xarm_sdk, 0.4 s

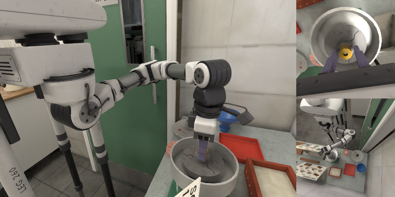R 582 108 203, 0 -1 -100, 0 -100 1, 42. Base. Camera 595 -263 513, -40 83 -38, 91 42 -5
arm.set_servo_cartesian([582.0, 108.1, 202.6, 179.4, 0.1, -0.1])
arm.set_gripper_position(325)
base.move(0.0, 0.0, 0.0)

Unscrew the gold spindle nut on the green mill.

arm.set_servo_cartesian([582.2, 107.9, 202.4, 179.4, 0.1, 1.0])
arm.set_gripper_position(0)
base.move(0.1, 0.0, 0.0)
